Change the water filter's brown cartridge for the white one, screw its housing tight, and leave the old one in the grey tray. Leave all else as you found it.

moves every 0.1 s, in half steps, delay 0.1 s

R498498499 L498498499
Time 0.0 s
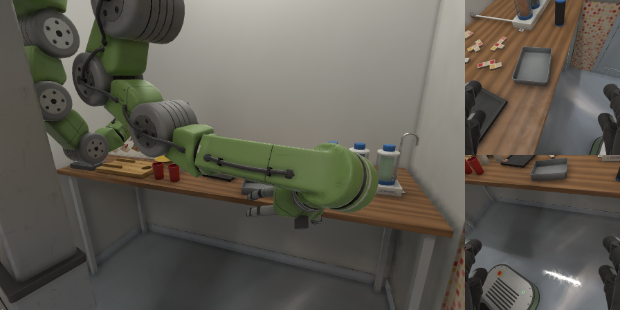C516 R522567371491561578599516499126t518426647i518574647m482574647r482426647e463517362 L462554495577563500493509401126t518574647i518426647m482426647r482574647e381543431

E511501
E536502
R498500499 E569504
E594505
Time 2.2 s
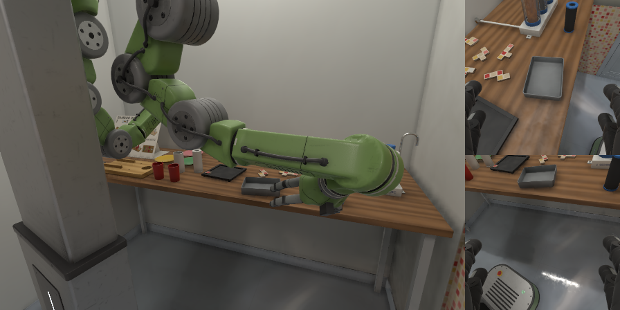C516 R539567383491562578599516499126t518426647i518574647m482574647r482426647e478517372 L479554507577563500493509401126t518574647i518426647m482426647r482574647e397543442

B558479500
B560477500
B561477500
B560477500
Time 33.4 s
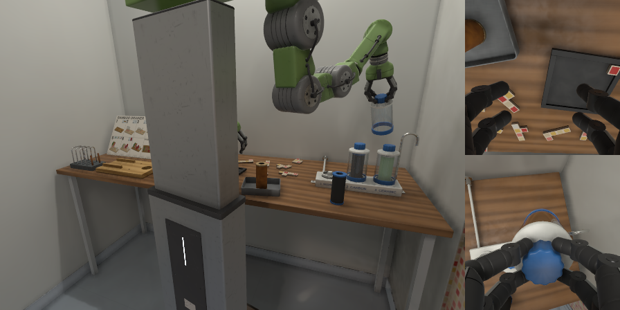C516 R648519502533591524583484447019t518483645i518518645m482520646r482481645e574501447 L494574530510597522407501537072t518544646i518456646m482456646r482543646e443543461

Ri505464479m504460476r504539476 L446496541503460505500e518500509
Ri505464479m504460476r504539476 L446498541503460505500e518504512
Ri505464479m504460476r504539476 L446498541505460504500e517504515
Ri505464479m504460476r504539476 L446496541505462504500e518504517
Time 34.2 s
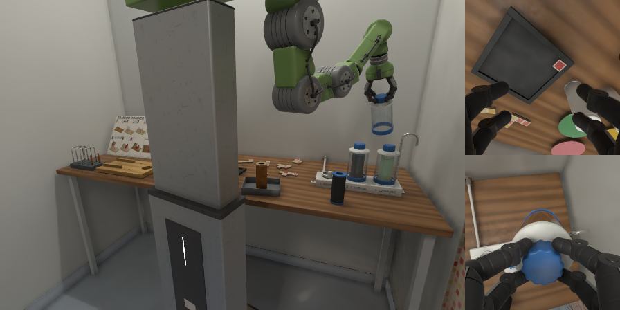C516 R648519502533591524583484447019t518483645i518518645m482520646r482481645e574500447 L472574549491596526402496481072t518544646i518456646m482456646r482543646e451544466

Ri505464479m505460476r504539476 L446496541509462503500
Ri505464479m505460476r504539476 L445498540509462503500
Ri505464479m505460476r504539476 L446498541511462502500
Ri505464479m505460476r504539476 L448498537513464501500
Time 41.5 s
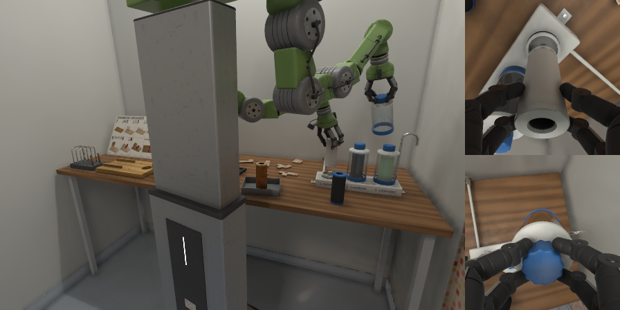C516 R648519502533591524583484447019t518483645i518518645m482520646r482481645e573501447 L608570514534594509475500597035t519525645i518474646m482476645r482523645e512524489

Ri505464479m505460476r505540475 L496512501i501542478m502538481r502464482
Ri505464479m505460476r505540475 L496500501499500498500i501542478m502538481r502464483
Ri505464479m505460476r505540475 Li502542478m502538481r502464483
Ri505464479m505460476r505540475 Li502542478m502538481r502464483
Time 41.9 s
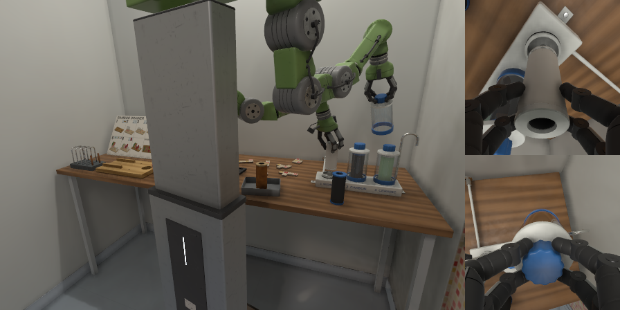C516 R648519502533591524583484447019t518483645i518518645m482520646r482481645e573501447 L608573514535593509475500597035t519525645i518474646m482476645r482523645e511525489

Ri505464479m505460476r505540475 Li502542478m502538481r502464483
Ri505464479m505460476r505540475 Li502542478m502538481r502464483
Ri505464479m505460476r505540475 Li502542478m502538481r502464483
Ri505464479m505460476r505540475 L494496499i502542478m502538481r502464483
Ri505464479m505460476r505540475 Li502542478m502538481r502464483
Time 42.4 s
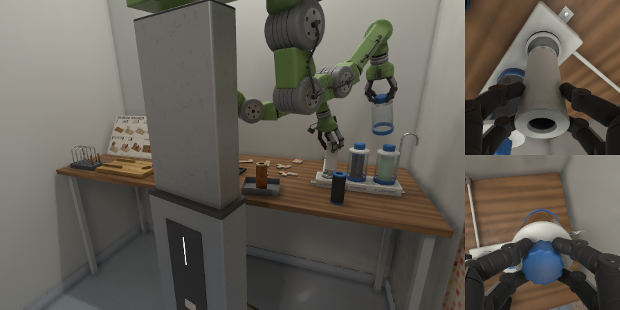C516 R648519502533591524583484447019t518483645i518518645m482520646r482481645e574501447 L608573514535593509475500597035t519525645i518474646m482476645r482523645e511525489

Ri505464479m505460476r505540475 L496496501i502542478m502538481r502464483
Ri505464479m505460476r505540475 Li502542478m502538481r502464483
Ri506464479m505460476r505540475 Li502542478m502538481r502464483
Ri506464479m505460476r505540475 L497502499i502542478m502538481r502464483
Ri506464479m505460476r505540475 L497514499i502542478m502538481r502464483
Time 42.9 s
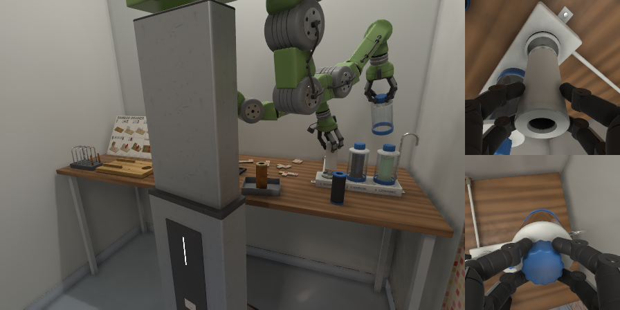C516 R648519502533591524583484447019t518483645i518518645m482520646r482481645e573501447 L608573514535593509475500597035t519525645i518474646m482476645r482523645e511525489

Ri506464479m505460476r505540475 L497526499501500502500i502542478m502538481r502464483
Ri506464479m505460476r505540475 L497534499i502542478m502538481r502464483
Ri506464479m505460476r505540475 L497534499500500500500i502542478m502538481r502464483
Ri506464479m505460476r505540475 L497532499i502542478m502538481r502464483
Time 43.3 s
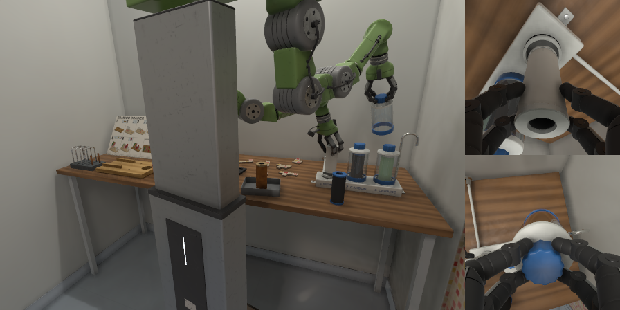C516 R648519502533591524583484447019t518483645i518518645m482520646r482481645e573501447 L608577514534594509475499597035t519525645i518474646m482476645r482523645e511525489

Ri506464479m505460476r505540475 L497524499i502542478m502538481r502464483
Ri506464479m505460476r505540475 Li502542477m502538481r502464483
Ri506464479m505460476r505540475 L494502499i502542478m502538481r502464483
Ri506464479m505460476r505540475 Li502542477m502538481r502464483
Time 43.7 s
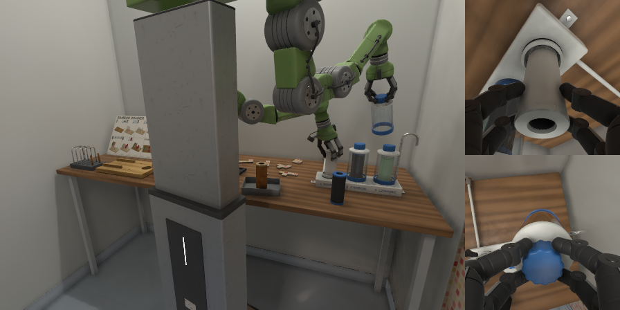C516 R648519502533591524583484447019t518483645i518518645m482520646r482481645e573501447 L608582514534593509475500597035t519525645i518474646m482476645r482523645e511526489

Ri506464479m505460476r505540475 Li502542477m502538481r502464483
Ri506464479m505460476r505540475 Lt499482493i502527489m502524491r502477492
Ri506464479m505460476r505540475 L496500498t500497499i500505499m500505499r500496499
Ri506464479m505460476r505540475 Lt500501500i500499500m500499500r500501500
Ri506464479m505460476r505540475 Lt500501500i500499500m500499500r500501500
Ri506464479m505460476r505540475 L496500501t500501500i500499500m500499500r500501500
Ri506464479m505460476r505540475 Lt500502500i500498500m500499500r500501500
R491498501498500501500i506464479m505460476r505540475 L494492499t500508500i500493500m500491500r500509500
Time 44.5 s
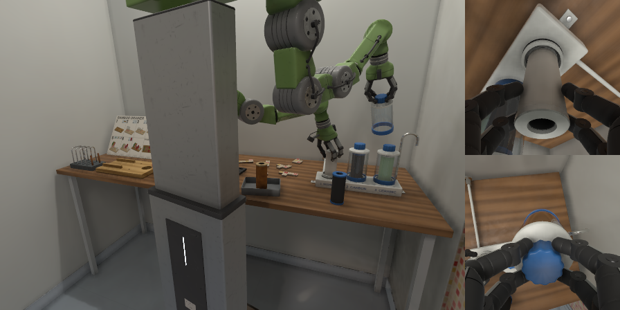C516 R648519502533591524583484447019t518483645i518518645m482520646r482481645e574501447 L608583514534593509475500597040t519527645i518471646m482473646r482526645e511526489

R476500507495498503500i506464479m506460476r505540475 L488476496t500515501i500485501m500483501r500518501
R455502511491496508500i506464479m506460476r505540475 L479454494t500513501m500484501r500517501
R428506519487496513500i506464479m506460476r505540475 L465432495m500490500r500510500
R411508526485494517500i506464479m506460476r505540475 L450424500500498500500m500497500
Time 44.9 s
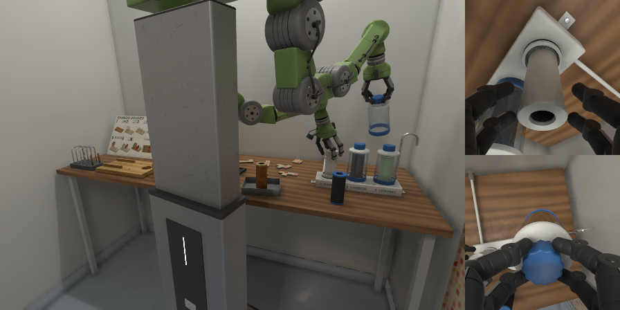C516 R644520503530593522585485449019t518483645i518518645m482520646r482481645e572500448 L606578514534594509475500597065t519541646i518459647m482459647r482540647e509527489

R400510531482492519500i506464479m506460476r505540475 L427436510500496500500r500501500
R399512532481492522500i506464479m506460476r505540475 L408456521501494497500t500501500
R397512533480492523500i506464479m506460476r505540475 L395476530501492497500
R404522528481490522500i506464479m506460475r505540475 L390486533501492497500
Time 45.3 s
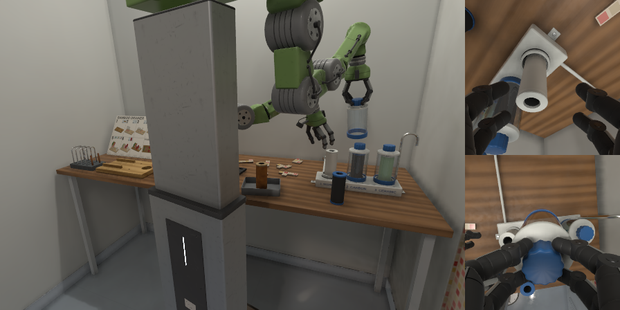C516 R625522509516598511589491455019t518483645i518518645m482520646r482481645e567494451 L593565516536593510473500596071t519543646i518456647m482456647r482544646e500532488

R420540525485482517500i506464479m506460475r505540475 L390488533502492499500
R445564515489474512500i506464479m506460476r505540475 L391488532502492499500
R473580506494468506500i506464479m506460476r505540475 L391490532501490497500
R490590499499464503500i506464479m506460475r505540475 L391490532501490497500
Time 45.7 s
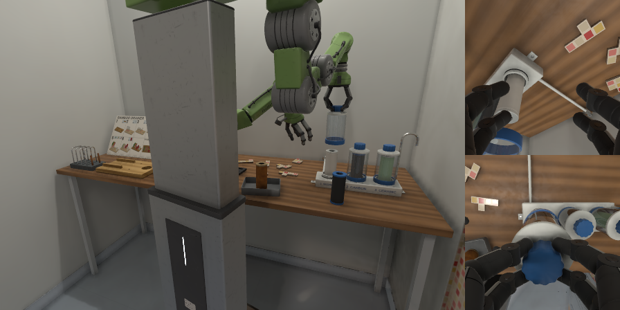C516 R608531514503600501594498467019t518483645i518518645m482520646r482481645e563493455 L571563523537592513467500595071t519544646i518456647m482456647r482544646e483538487

R498592497503464501500i506464479m506460475r505540475e493544490 L397490530502492499500
R499592496502466499500i506464479m506460476r505540475e492532488 L408490528500494500500
R499588498502468499500i506464479m506460476r505540475e494522492 L430494521500494500500
R499580498500474500500i506464479m506460476r506540475 L453496512
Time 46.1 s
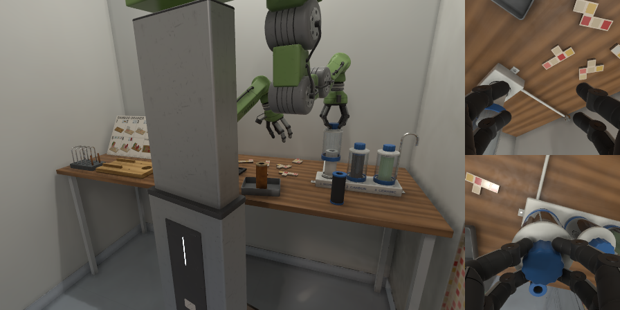C516 R607550514501600500600499492019t518483645i518518645m482520646r482481645e561501453 L550561530538591516462500593071t519544646i518456647m482456647r482544646e469541484

R499562498500486500500i506464479m506460475r506540475 L477498506500498500500
R501540497502494499500i506464479m506460475r506540475
R499516498i506464479m506460476r506540475
Ri506464479m506460476r506540475
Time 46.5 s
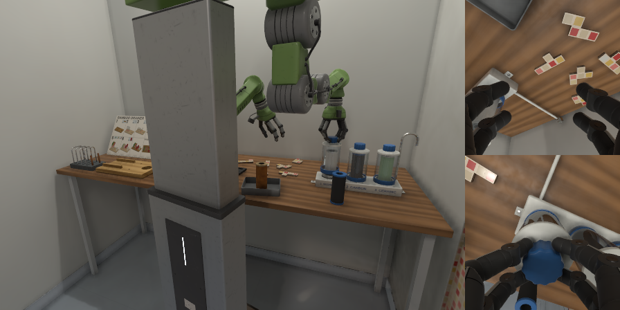C516 R607564515501600500600499504019t518483645i518518645m482520646r482481645e560506452 L544560532538591516460500592071t519544646i518456647m482456647r482544646e465541483

Ri506464479m506460476r506540475
Ri506464479m506460475r506540475
Ri506464479m506460475r506540475
Ri506464479m506460476r506540475e503488505 Le511524509
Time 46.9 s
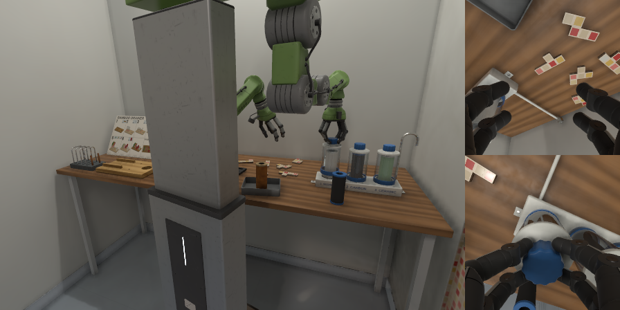C516 R607565514501600501600499504019t518483645i518518645m482520646r482481645e560507452 L544560532538591516460500592071t519544646i518456647m482456647r482544646e465541483

R502498499i506464479m506460476r506540475 L500500500
Ri506464479m506460476r506540475
R502498499i506464479m506460475r506540475 L499500498
Ri506464479m506460475r506540475
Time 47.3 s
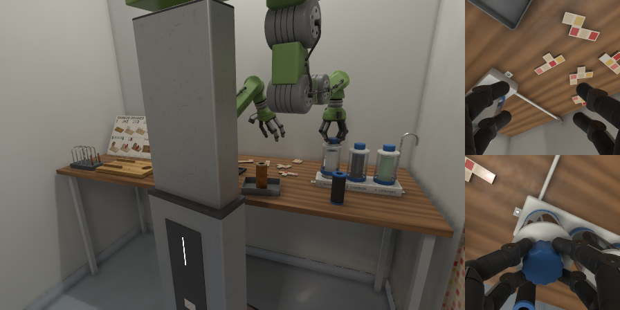C516 R608565515501600501600499504019t518483645i518518645m482520646r482481645e560506452 L545560532538591516460500592071t519544646i518456647m482456647r482544646e467544484

Ri506464479m506460476r506540475
Ri506464479m506460476r506540475
R498500497i506464479m506460476r506540475
R497502495i506464479m506460475r506540475
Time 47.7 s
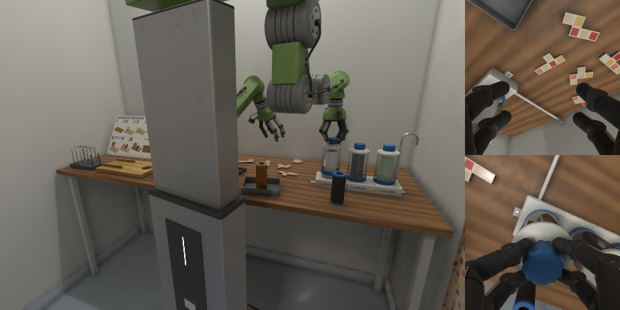C516 R608565514501600501600498504019t518483645i518518645m482520646r482481645e560506452 L544560532538591516460500592071t519544646i518456647m482456647r482544646e467544484

R497504495i506464479m506460475r506540475
R498504497i506464479m506460476r506540475
R497508499i506464479m506460476r506540475
R497508499i506464479m506460476r506540475
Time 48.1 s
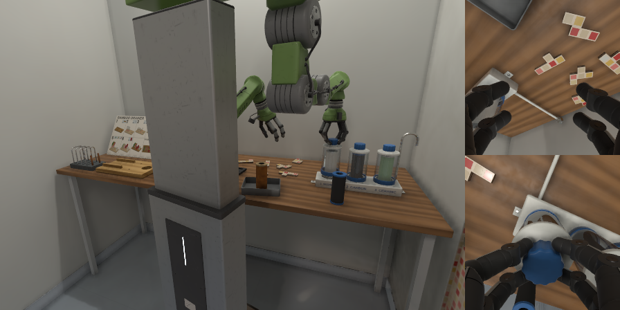C516 R607566514501600501600498504019t518483645i518518645m482520646r482481645e560507451 L544560532538591516460500592071t519544646i518456647m482456647r482544646e467544484

R497504499i506464479m506460475r506540475
Rt500525486i500463478m500460476r500538478
hold
hold
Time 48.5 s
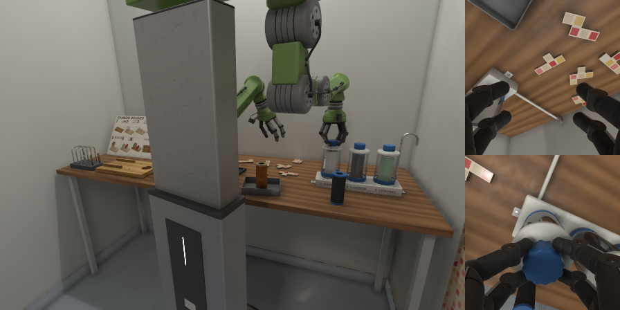C516 R608567514502600501600498504019t519483645i518518645m482520646r482481645e560507452 L545560532538591516460500592071t519544646i518456647m482456647r482544646e467544484

R498500497500534500500
R498500497500568500500
R498500497500594500500
R499500498500608500500
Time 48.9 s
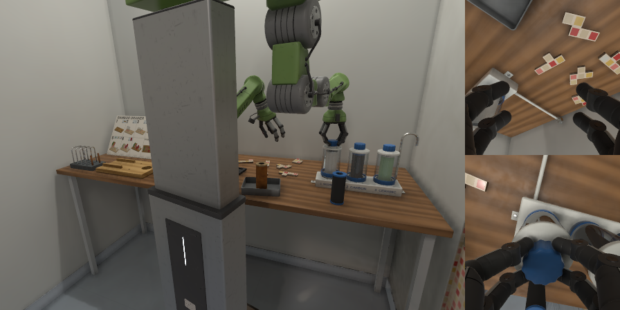C516 R608567514502600500598498482019t519484644i518518645m482520646r482481645e560508452 L544560532538591516460500592071t519544646i518456647m482456647r482544646e467544484

R499500498500616500500
R498500497500616500500
R499500496502618499500
R499500496502618499500
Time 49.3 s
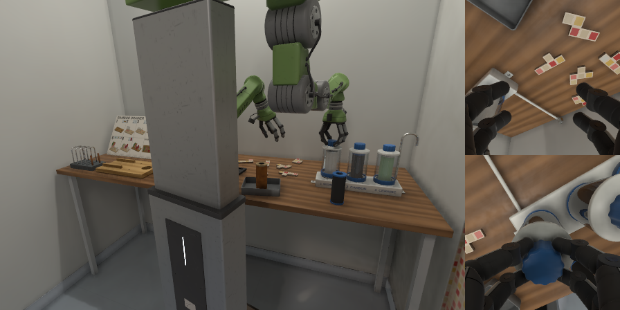C516 R608567514501600499556498417019t520484644i518518645m482520646r482481645e561511453 L544560532538591516460500592071t519544646i518456647m482456647r482544646e467544484

R499500496500616500500
R499500496500616500500e505512504
R499500496500616500500
R499500496500616500500
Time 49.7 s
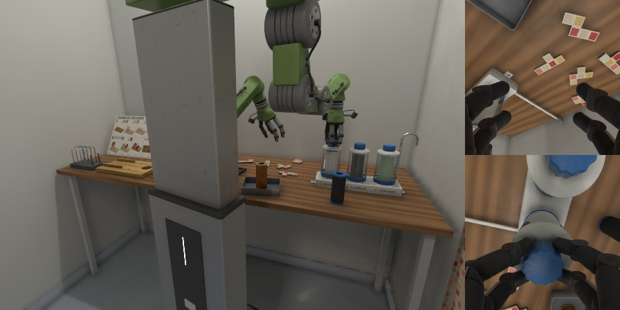C516 R608568514500600498475498403019t520484644i518518645m482519646r482481645e562515454 L544560532538591516460500592071t519544646i518456647m482456647r482544646e467544484

R499500496500616500500
R498500494500616500500
R497500495499616498500
R497500495499616498500
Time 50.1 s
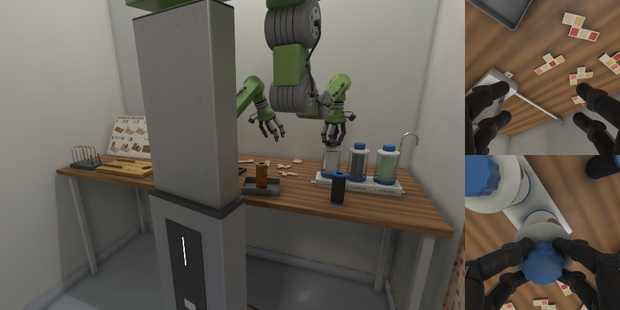C516 R608568514499600500412498453018t520484644i518518645m482519646r482481645e562519454 L544560532538591516460500592071t519544646i518456647m482456647r482544646e467544484

R497500495500616500500
R497500495500616500500
R497500495500616500500
R497500495500616500500
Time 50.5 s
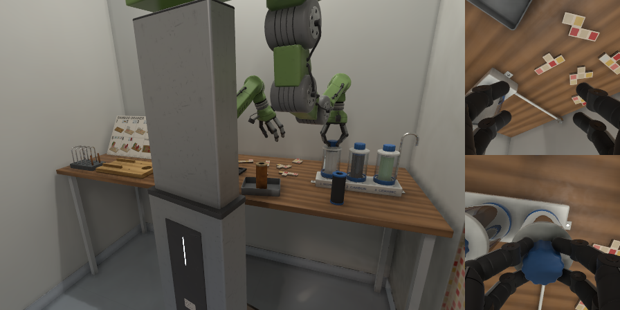C516 R608568514499600501406499534019t520484644i518518645m482520646r482481645e562523454 L544560532538591516460500592071t519544646i518456647m482456647r482544646e467544484

R497500495500616500500
R497500495500616500500
R495500496500616500500t498524488i501463478m501460477r501539478
R496502498500616500500i501463478m501460477r501539477
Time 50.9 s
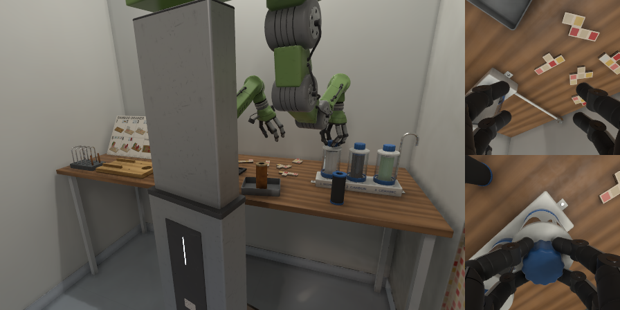C516 R608568514500600502462498592018t520484644i518518645m482520646r482481645e562527454 L544560532538591516460500592071t519544646i518456647m482456647r482544646e467544484

R496502498501616502500i501463478m501460477r501539478
R496502498501616502500
R496502498499616503500
R496502498498616501500i501463478m501460477r501538478
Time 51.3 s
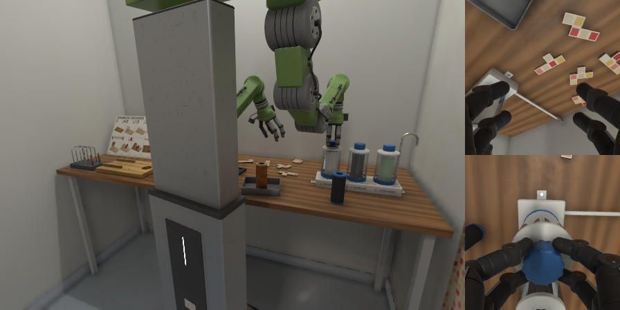C516 R607568514501600502543498590019t519484644i518518645m482520646r482481645e563530454 L544560532538591516460500592071t519544646i518456647m482456647r482544646e467544484

R496502498500616500500i501463478m501460477r501539478
R498502497500612500500i501463478m501460477r501539478
R498502497501602502500i501463478m501460477r501539478
R498502497501584502500i501463478m501460477r501539478
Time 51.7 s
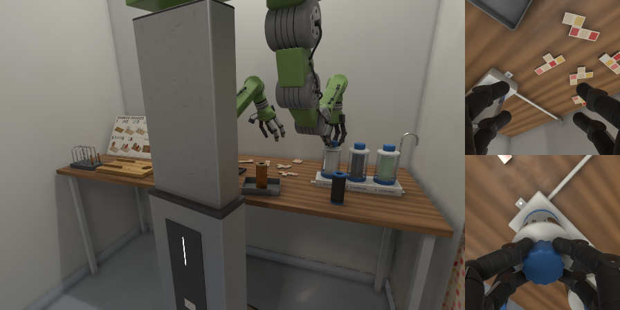C516 R608568514502600501595498530019t519484645i518518645m482520646r482481645e563532456 L544560532538591516460500592071t519544646i518456647m482456647r482544646e467544484

R498502497500550500500i501463478m501460477r501539478
R496500498500520500500i501463478m501460477r501539478
Ri501463478m501460477r501539478
Ri501463478m501460477r501539478
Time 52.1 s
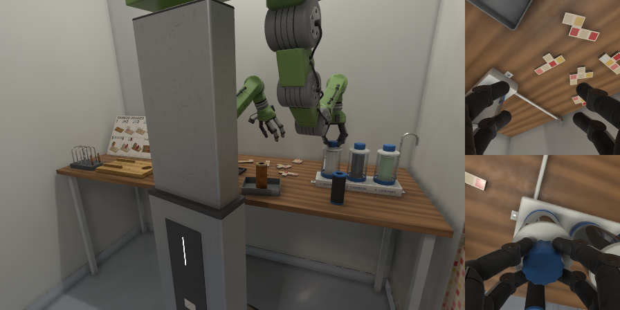C516 R608568514502600500599498489019t519484645i518518645m482520646r482481645e563533456 L544560532538591516460500592071t519544646i518456647m482456647r482544646e467544484

R498502497t499519491i501471485m501468484r501531485
Rt500507497i500489496m500488496r500511496
R496502498500496500500t500499500i500501500m500500501r500500501
Rt500499500i500501500m500501500r500499500
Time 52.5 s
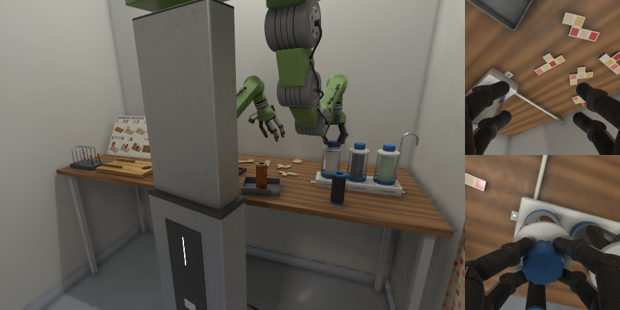C516 R608568514502600500599498489021t520483645i518519645m482520646r482480645e563533456 L544560532538591516460500592071t519544646i518456647m482456647r482544646e467544484

Rt500498500i500501500m500501500r500499500
R498502497501494502500i500501500m500502500r500498500
R498502497500488500500t499494500i500505500m500505500r500494500
R499502498500466500500t499490501i500508500m500508500r500491501
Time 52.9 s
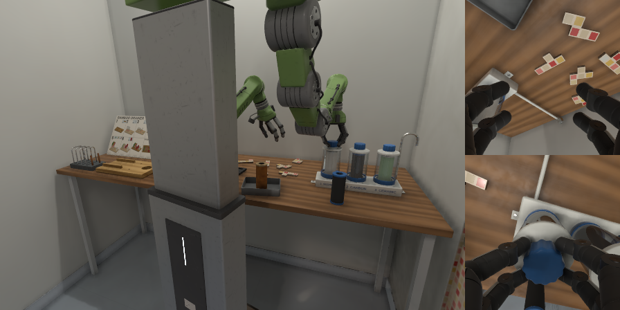C516 R608568514502600500600498492026t520480645i518522646m482522646r482478645e563533456 L544560532538591516460500592071t519544646i518456647m482456647r482544646e467544484

R497500499500440500500t499490502i500509501m500509501r500490502
R499498498500412500500t499495501i500505501m500508501r500491502
R499498498497394499500m500502501r500493501
R499498498497386499500i500499500m500499500
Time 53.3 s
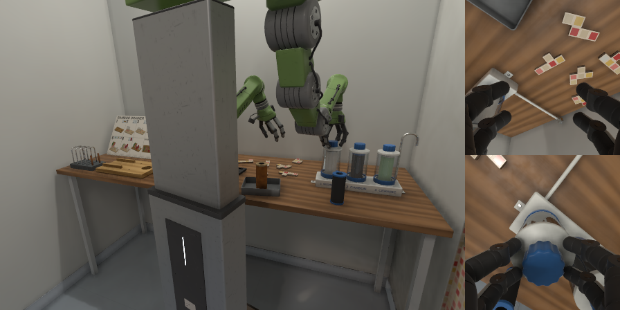C516 R607569514501600500592498539044t518470646i518530647m482532647r482467647e563532456 L544560532538591516460500592071t519544646i518456647m482456647r482544646e467544484

R497498499498384501500i500499500r500502500
R499498498500384500500r500504500
R499498498500384500500m500499500r500505499
R499498498499384498500
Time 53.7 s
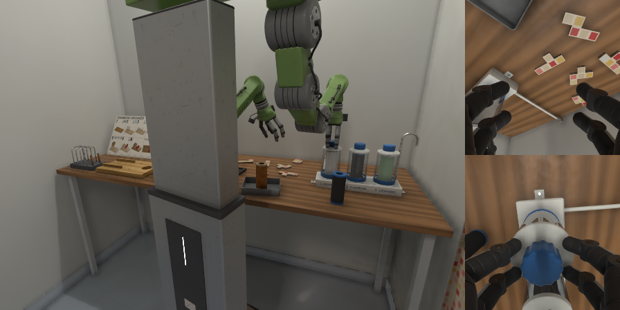C516 R608569514501600500533499594043t518470646i518530647m482530646r482468647e563530455 L544560532538591516460500592071t519544646i518456647m482456647r482544646e467544484

R499498498497384499500r500502500
R497496499497384499500
R497496499498384501500
R497498499500384500500
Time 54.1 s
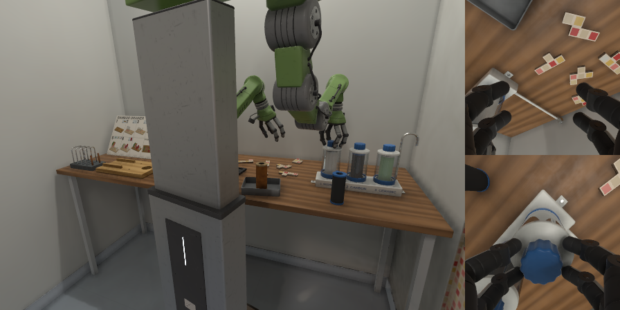C516 R608568514501600500452501588043t518470646i518530647m482530647r482470647e562528455 L544560532538591516460500592071t519544646i518456647m482456647r482544646e467544484

R499498498500384500500
R498498497500384500500
R499496498499384498500
R499498498499384498500
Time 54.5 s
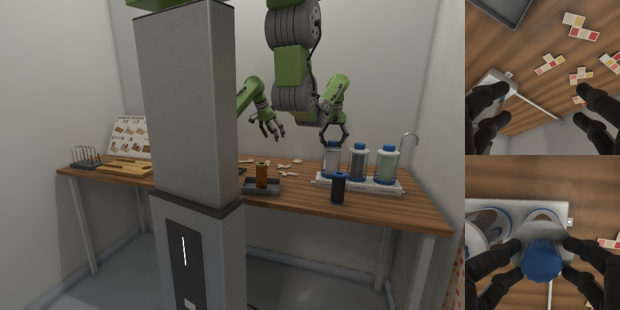C516 R608568514501600500403501523043t518470646i518530647m482530647r482470647e562525454 L544560532538591516460500592071t519544646i518456647m482456647r482544646e467544484

R499498498499384498500
R498498497498384501500
R499498498498386501500
R497498499500386500500
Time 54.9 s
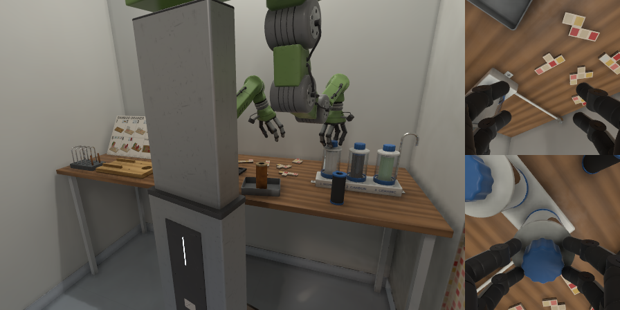C516 R608568514501600500417500444043t518470646i518530647m482530647r482470647e562522454 L544560532538591516460500592071t519544646i518456647m482456647r482544646e467544484

R497498499500384500500
R497498499500384500500
R499496498500384500500
R499498498500384500500
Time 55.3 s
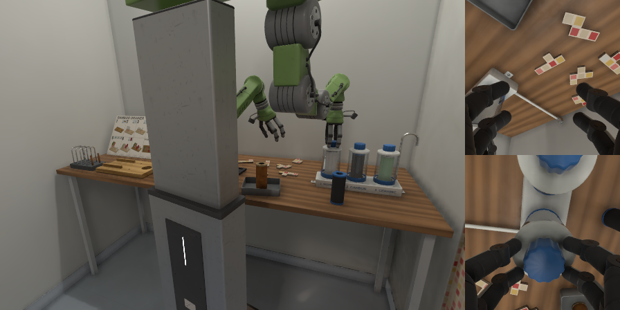C516 R608568514500600500486500401043t518470646i518530647m482530647r482470647e562518454 L544560532538591516460500592071t519544646i518456647m482456647r482544646e467544484

R499498498500384500500
R499498498500384500500
R499498498502384499500
R498498497500384500500
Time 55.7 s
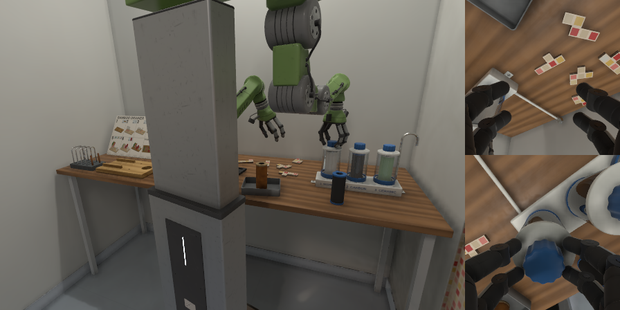C516 R608568515500600500564500423043t518470646i518530647m482530647r482470647e561514453 L544560532538591516460500592071t519544646i518456647m482456647r482544646e467544484

R498498497500386500500
R497496499500398500500e500456500 Le501502502
R497498499500416500500
R497498499500450500500
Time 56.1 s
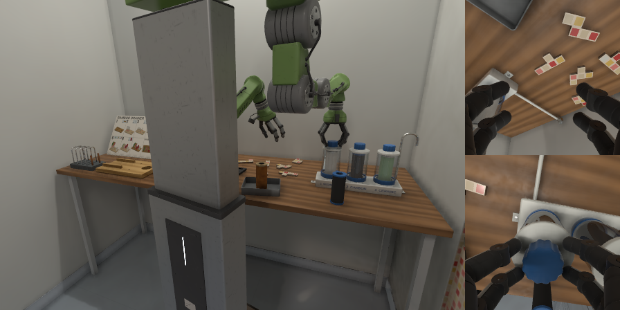C516 R608568514500600500599500489043t518470646i518530647m482530647r482470647e561509453 L544560532538591516460500592071t519544646i518456647m482456647r482544646e467544484

R499500498
hold
Rt500502500i500497500m500497500r500503500
Rt500508500i500492500m500492500r500509500
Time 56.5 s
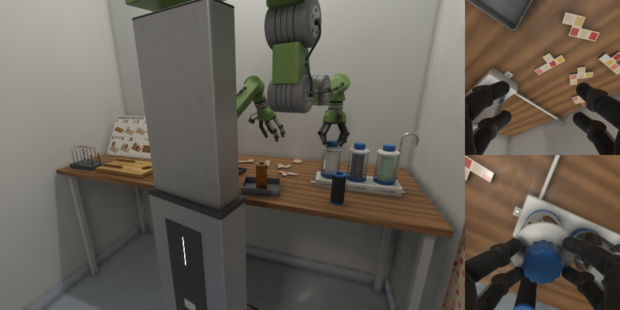C516 R608568515500600500600500504043t518471646i518529647m482530647r482471647e561507453 L544560532538591516460500592071t519544646i518456647m482456647r482544646e467544484

Rt500511500i500488500m500488500r500512500
Rt500511500i500488500m500488500r500511500
Rt500501499i500496498m500495498r500505498
Rt500508496i500485493m500482492r500519492
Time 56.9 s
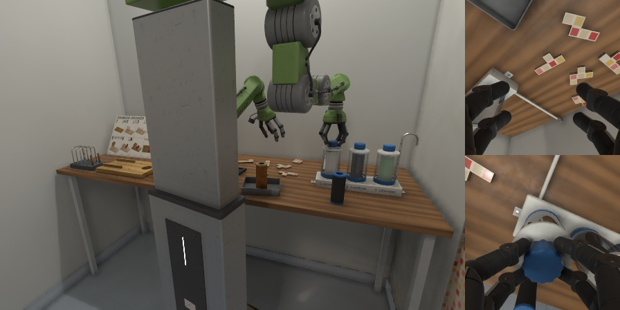C516 R608568514500600500600500504024t518480647i518520647m482522648r482478648e561507453 L544560532538591516460500592071t519544646i518456647m482456647r482544646e467544484

Rt500516492i500475487m500472486r500529486
Rt500518492i500474487m500471486r500530485
R497496499502504499500i500475488m500472487
R497494499502532499500t500516493r500529486
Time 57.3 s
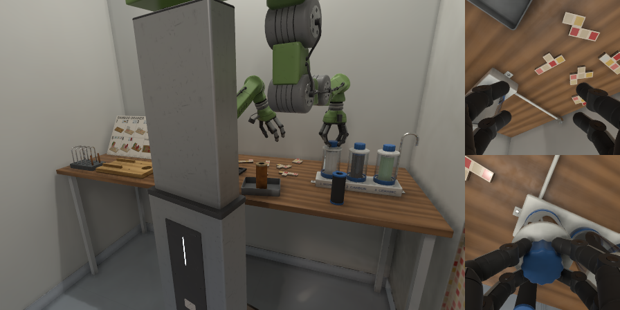C516 R608568514500600500600500503020t518482645i518518645m482520645r482480646e561507453 L545560532538591516460500592071t519544646i518456647m482456647r482544646e467544484

R497494499500564500500
R497496499500592500500
R497496499500608500500
R497496499502614499500t500518492i500472486m500468485r500533484
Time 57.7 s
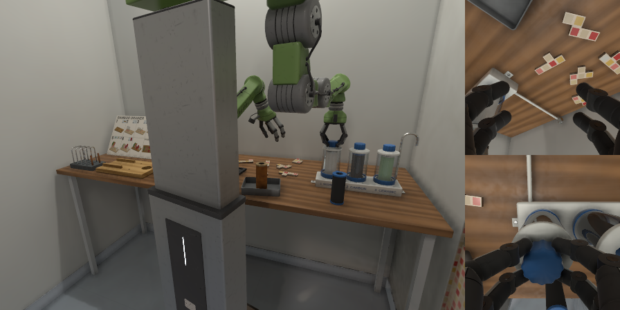C516 R608568514500600500589500455020t519482644i518518645m482520645r482480646e561509453 L545560532538591516460500592071t519544646i518456647m482456647r482544646e467544484

R497496499502616499500t500521490i500468483m500464481r500536480
R497496499500616500500t500524488i500464480m500461478r500540477
R496496501500616500500
R496496501500616500500t499523488i500464479
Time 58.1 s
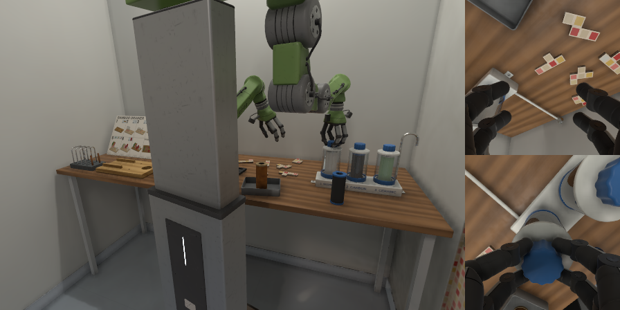C516 R608568514500600500527500404019t519483644i518518645m482520645r482480646e561513453 L545560532538591516460500592071t519544646i518456647m482456647r482544646e467544484

R496496501500616500500
R496496501500616500500
R497496502500616500500
R497496502502616499500
